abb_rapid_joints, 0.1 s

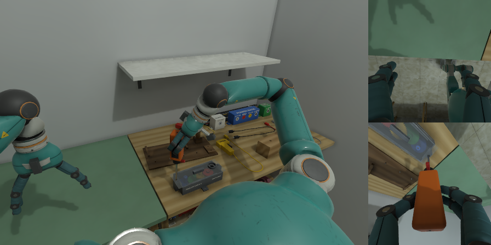R joints 144 65 -69 128 -82 76 147, 424 -7 215, 37 35 -86, -68 73 0, 35, tips 0 -26 145, 12 25 145, -12 26 146. L joints 155 112 -86 121 -60 112 -43, 360 361 221, 0 0 -100, 0 -100 0, 126, tips 0 75 145, 12 -74 147, -12 -74 147. Torso joints 292. Base. Camera -94 239 617, 78 -41 -48, -46 -89 2
T_ROB_R: MoveAbsJ [143.9,65.3,-69.4,128.2,-81.6,75.9,146.9], vmax, fine, tool0;
T_ROB_R: g_MoveTo 35.2;
T_ROB_R: Set_thumb [0.0,-26.4,144.8];
T_ROB_R: Set_index [11.5,25.4,145.4];
T_ROB_R: Set_middle [-11.5,26.3,145.5];
T_ROB_L: MoveAbsJ [155.2,111.7,-86.3,120.9,-59.6,112.2,-43.5], vmax, fine, tool0;
T_ROB_L: g_MoveTo 126.1;
T_ROB_L: Set_thumb [0.0,75.1,145.4];
T_ROB_L: Set_index [11.5,-74.1,146.5];
T_ROB_L: Set_middle [-11.5,-74.1,146.5];
Set_torso [291.6];
Set_base [0.0,0.0,0.0];

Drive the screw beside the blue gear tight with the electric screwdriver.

T_ROB_R: MoveAbsJ [143.6,65.3,-69.6,128.1,-81.4,76.0,147.1], vmax, fine, tool0;
T_ROB_R: g_MoveTo 20.5;
T_ROB_R: Set_thumb [0.0,7.9,128.9];
T_ROB_R: Set_index [11.5,-2.7,135.4];
T_ROB_R: Set_middle [-11.5,-3.3,134.1];
T_ROB_L: MoveAbsJ [155.2,111.7,-86.3,120.8,-59.6,112.2,-43.5], vmax, fine, tool0;
Set_base [-0.1,0.0,0.0];
